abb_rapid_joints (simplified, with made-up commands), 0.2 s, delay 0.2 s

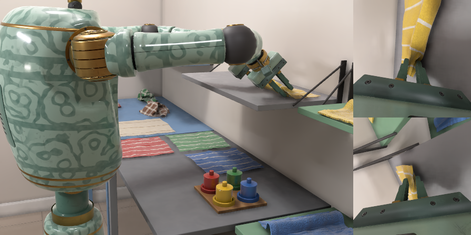R joints 99 25 -98 86 -155 84 146, 656 -134 1163, 72 -11 -68, -67 13 -73, 19. L joints 94 14 -91 72 70 -69 -12, 684 33 1166, 73 -14 -67, -66 11 -75, 20. Torso joints 424. Base. Camera -151 -1146 1408, 38 89 -26, 92 -39 1
T_ROB_R: MoveAbsJ [99.2,24.6,-98.1,85.5,-155.1,84.4,146.4], v10, fine, tool0;
T_ROB_R: g_MoveTo 19.4;
T_ROB_L: MoveAbsJ [94.1,14.1,-90.8,71.8,70.4,-69.2,-11.8], v10, fine, tool0;
T_ROB_L: g_MoveTo 20.0;
Set_torso [423.6];
Set_base [0.0,0.0,0.0];

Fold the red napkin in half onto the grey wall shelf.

T_ROB_R: MoveAbsJ [100.3,25.6,-98.2,88.5,-155.4,86.3,146.9], v60, fine, tool0;
T_ROB_R: g_MoveTo 22.4;
T_ROB_L: MoveAbsJ [94.8,15.5,-90.7,75.3,70.8,-71.2,-9.5], v80, fine, tool0;
T_ROB_L: g_MoveTo 23.0;
Set_base [0.0,-0.1,0.0];
